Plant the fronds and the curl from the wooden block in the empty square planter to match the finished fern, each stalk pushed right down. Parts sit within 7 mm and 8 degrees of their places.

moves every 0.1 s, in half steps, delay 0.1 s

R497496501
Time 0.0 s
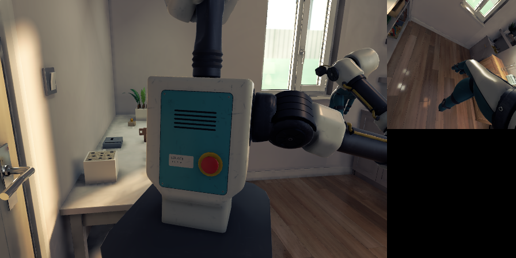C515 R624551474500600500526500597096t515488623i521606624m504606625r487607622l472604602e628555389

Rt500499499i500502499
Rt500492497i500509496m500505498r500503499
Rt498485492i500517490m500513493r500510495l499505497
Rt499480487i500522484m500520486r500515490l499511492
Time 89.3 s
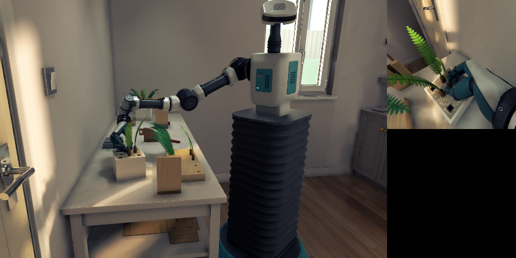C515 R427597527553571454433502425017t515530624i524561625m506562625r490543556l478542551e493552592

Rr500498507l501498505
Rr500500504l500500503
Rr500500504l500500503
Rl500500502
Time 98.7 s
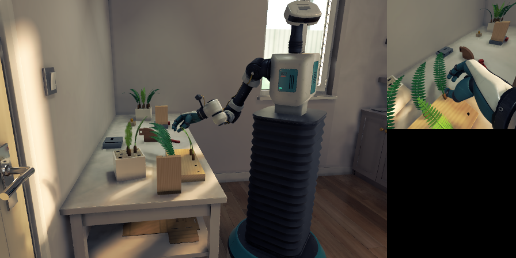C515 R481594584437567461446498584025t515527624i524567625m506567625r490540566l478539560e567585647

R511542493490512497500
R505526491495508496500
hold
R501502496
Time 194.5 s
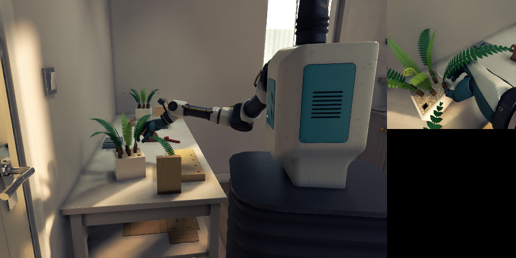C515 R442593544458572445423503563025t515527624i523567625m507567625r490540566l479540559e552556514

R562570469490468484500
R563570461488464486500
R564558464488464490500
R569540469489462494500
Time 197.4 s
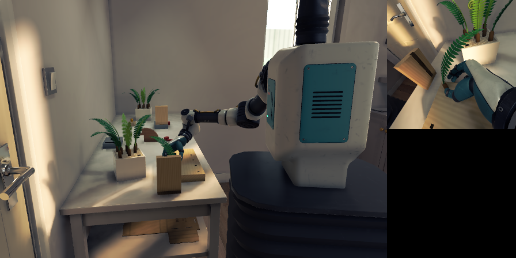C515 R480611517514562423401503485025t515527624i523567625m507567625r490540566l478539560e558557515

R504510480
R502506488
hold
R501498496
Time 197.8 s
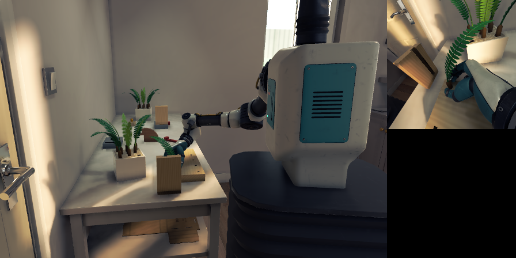C515 R481614514514562423401503485025t515527624i523567625m507567625r490540566l478539560e560557514

hold
Rt500504500i500495500m500495500
hold
Rt500504500i500495500m500495500
Rt500503500i500495500m500495500
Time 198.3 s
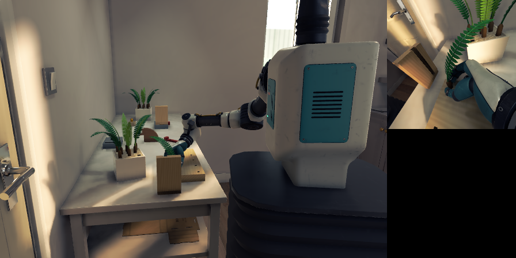C515 R481614514514562423401503485018t515530624i523563625m507562625r490540566l478539560e560557514

Rt500503500i500495500m500495500
Rt500503500i500494500m500495500
Rt500504500i500494500m500497500
Rt500501500i500499500m500499500
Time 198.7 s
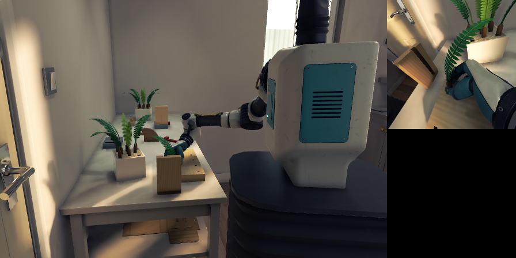C515 R481614514514562423401503485011t515532624i524558626m507558626r490540566l478539560e560557514

Rt500506498i499497498m499497498l501500499
Rt501512496i499495497m499494497r500500497l501500497
Rt501515495i499493497m499493496
Rr500500497l501501497
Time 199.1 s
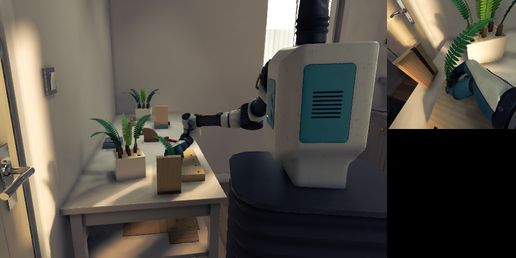C515 R481614514514562423401503485009t515533624i524557625m506557625r490540564l479539558e560557514

Ri498493498m500493497r500500497l501501497
hold
Rr500500497l500500498
hold
Rr500501497l500500498
R501494496
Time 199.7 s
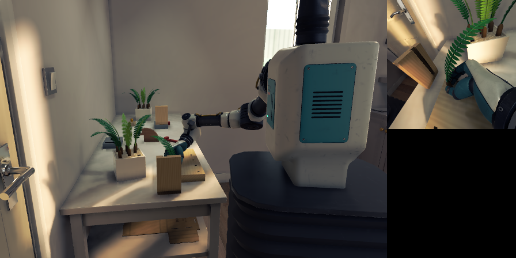C515 R481614514514562423401503485008t515534624i523557626m507557625r490540559l479540553e560557514

R501488496
R501478498r500501499l500501499
R501468498
R501460498
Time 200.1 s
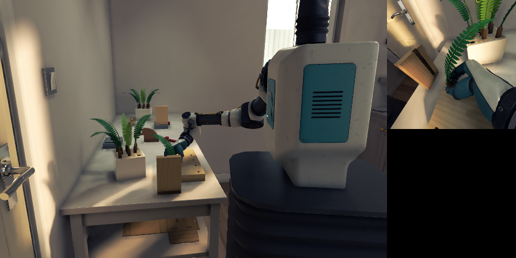C515 R480611514514562423401503485008t515534624i523557626m507556625r490541557l478541552e561555515

R501458496r499501499l500501499
R501458496
R503468497
R501476498r500502499
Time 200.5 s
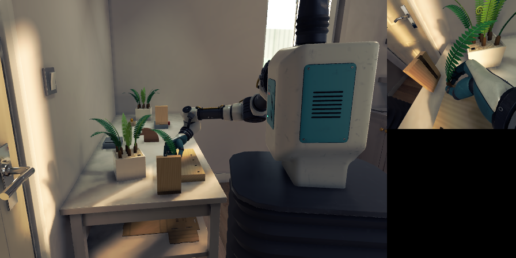C515 R481604514514562423401503485008t515534624i523557626m507556625r490542556l478542551e563550518

hold
hold
hold
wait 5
R503484497502502492500
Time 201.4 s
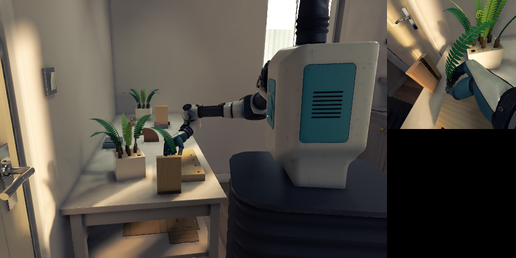C515 R480603514514562423401503485008t515534624i523557626m507556625r490543556l478542551e564549519

R507472498503504484500
R510470501507508473500
R511482506508510467500
R510492507510512461500
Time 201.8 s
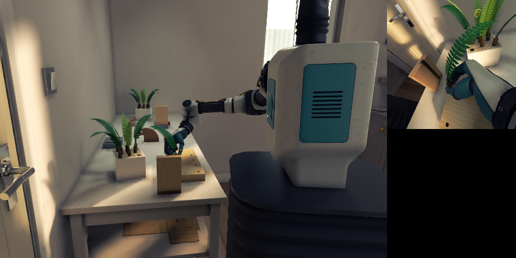C515 R482599514520562424402519489008t515534624i523557626m507556625r490543556l478542551e565543521

R508496509512514462500
R505498510514518462500
R503500509515520465500
R499504508517522468500
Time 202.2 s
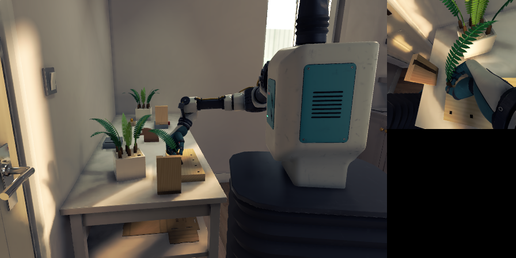C515 R483600517527562426410543503008t515534624i523557626m507556625r490543556l478542551e565541522

R497504510518522470500
R492506512519524473500
R488506513521526475500
R483506514522530478500
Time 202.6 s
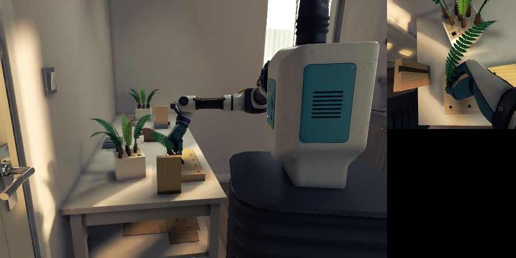C515 R482602519528566430421557522008t515534624i523557626m507556625r490543556l478542551e564544521

R479504514523530482500
R476502516522532484500
R474500515521534488500
R474498515520536490500
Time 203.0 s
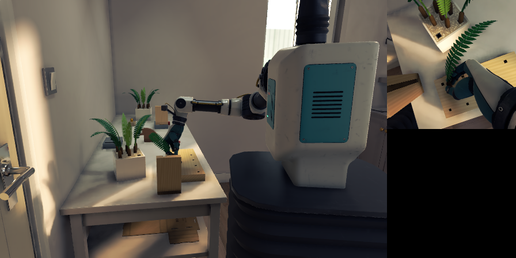C515 R477603523521572434435561546008t515534624i523557626m507556625r490543556l478542551e561550518

R472496516521536492500i499492497m499494498
R472494514521536494500
R470492514520536496500
R472492514520538498500
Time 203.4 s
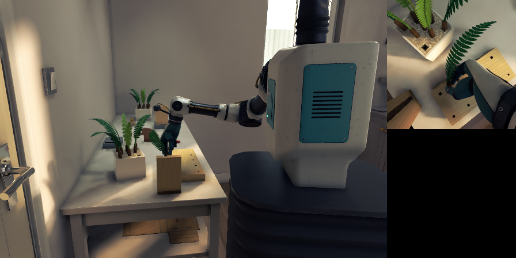C515 R471603527509580441451556568008t515534624i524556625m506556625r490543556l478542551e558557515

R472490514519538500500
R475488513518538502500
R475488511518538504500
R476488509518538504500
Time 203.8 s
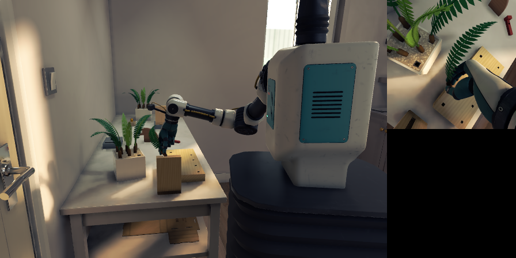C515 R465602530495587450471546584008t515534624i524556625m506556625r490543556l478542551e553563510

R479488508515538505500
R481488507515540505500
R483488507515540505500
R484486505515540507500
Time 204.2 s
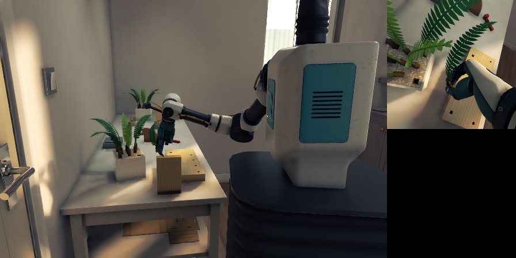C515 R461600532481591463493537593008t515534624i524556625m506556625r490543556l478542551e548569504

R484486503517538507500
R487486500516538509500
R488486498514538509500
R490486497514538509500
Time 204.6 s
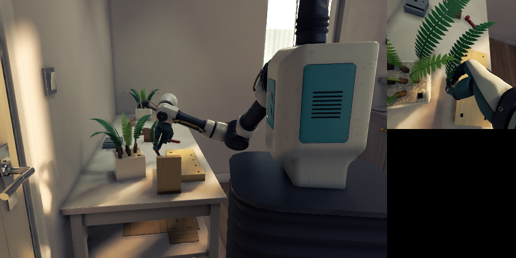C515 R458598534468592478515528595008t515534624i524556625m506556625r490543556l478542551e543574497

R492486498514540509500
R494486494514540509500
R494484492513538511500
R495484488515538511500
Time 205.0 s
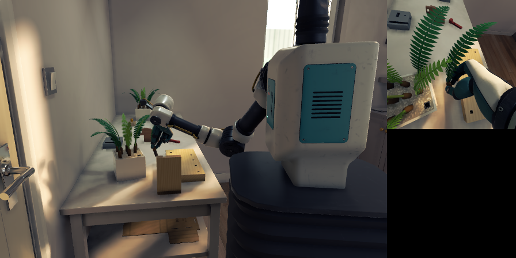C515 R455596534459591496538521590008t515534624i524556625m506556625r490543556l478542551e536578489

R497484489516538509500
R499482485516538509500
R499480483515538511500
R500480481517538512500
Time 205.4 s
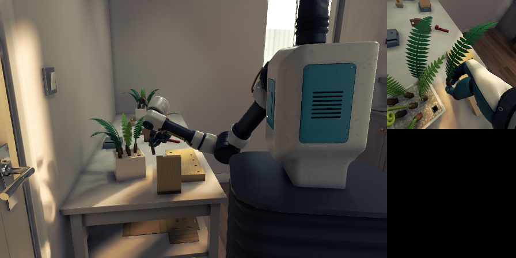C515 R455593532455588516558515580008t515534624i524556625m506556625r490543556l478542551e531581480

R498480479517538512500
R497480476518536510500
R496480473520536510500
R495480471520536509500
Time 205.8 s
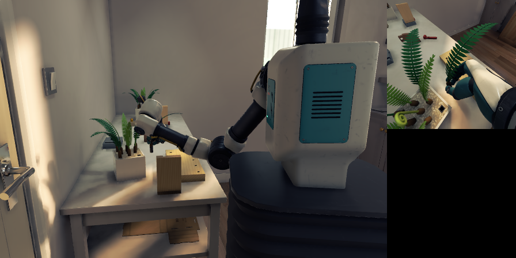C515 R454589529455581537575512565008t515534624i524556625m506556625r490543556l478542551e524582470

R491480470521536507500
R483480467523536505500
R475484467524534503500
R472488468520528502500
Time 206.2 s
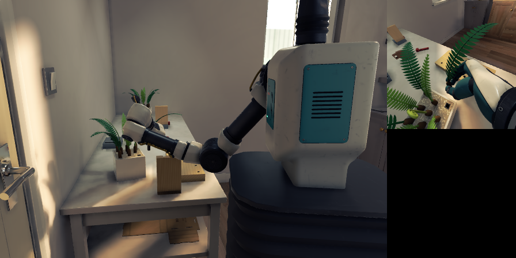C515 R451586524464572559588506547008t515534624i524556625m506556625r490543556l478542551e516580461

R472492474517520499500
R480494483511512497500
R488498490507508498500
hold
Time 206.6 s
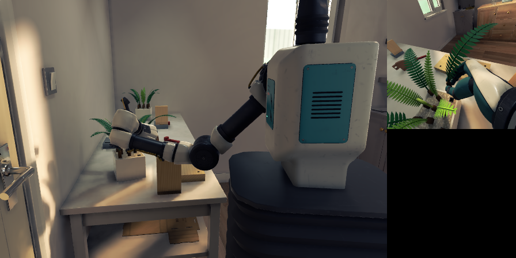C515 R447585521471567568593502537008t515534624i524556625m506556625r490543556l478542551e509576457

hold
hold
hold
R501496498
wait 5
R493496496498502499500
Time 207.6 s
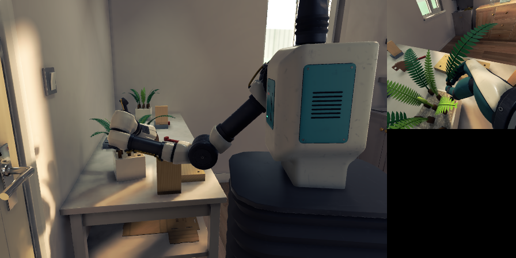C515 R447586521471567568593502537008t515534624i524556625m506556625r490543556l478542551e509575456

R486498491497502497500
R478502489495504496500
R478508489493504496500t502513496i498491497m500495497
R486510491494504498500
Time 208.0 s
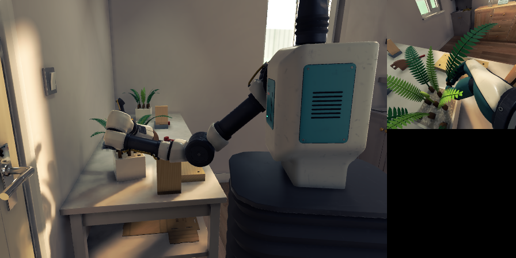C515 R443587520475570567594501535008t515534624i524556625m506556625r490543556l478542551e504571456

R494510494496502499500
R501512496
R501510498
R503512497
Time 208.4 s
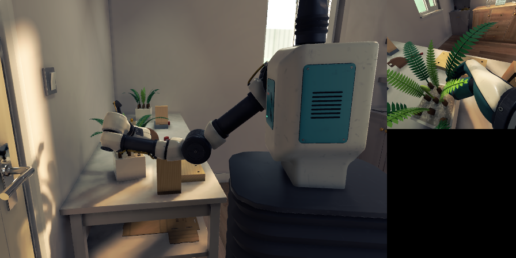C515 R442590519476571566594501534008t515534624i524556626m506556625r490543556l478542551e503570456

R501508498
R501506498
R501504498
R503502499
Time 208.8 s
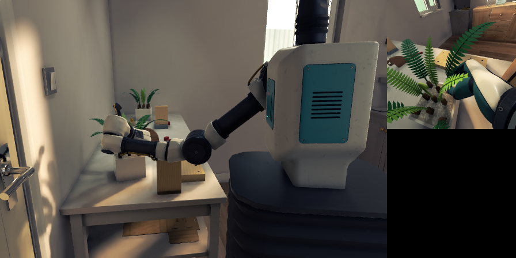C515 R442592519476571566594501534008t515534624i524556626m506556625r490543556l478542551e504571455

hold
hold
hold
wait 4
R503504497502500501500
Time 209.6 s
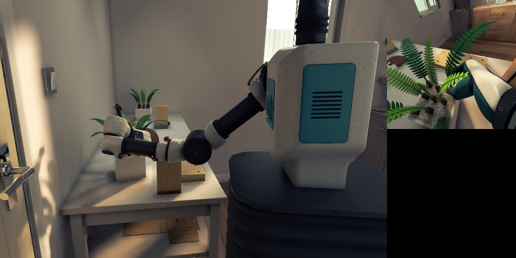C515 R442592519476571566594501534008t515534624i524556626m506556625r490543556l478542551e504571455

R503514497t501514496i498491496m500496499
R503522497504500501500
R503522497
R503518497504502501500
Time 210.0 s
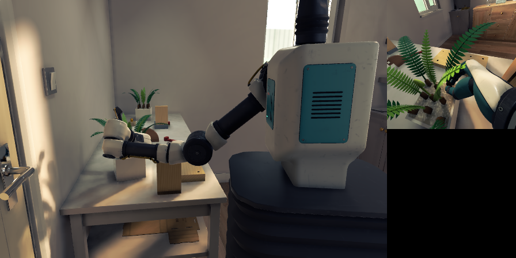C515 R442596519475570567594501534008t515533624i524556625m506556625r490543556l478542551e505572455

R503512497
R503506499
hold
R503500499
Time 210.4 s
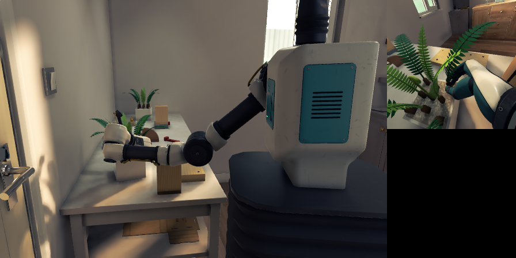C515 R442598519475569568594501533008t515533624i524556625m506556625r490543556l478542551e505572455

R503498499500500500500
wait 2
Rt500511497i498493498m500497499
Rt500504499i499498499m500499499
Rt500499500i500501500m500501500
Rt500497500i500503500m500503500
Rt500495500i500505500m500505500
Rt500492500i500509500m500511500r500498504l500499504
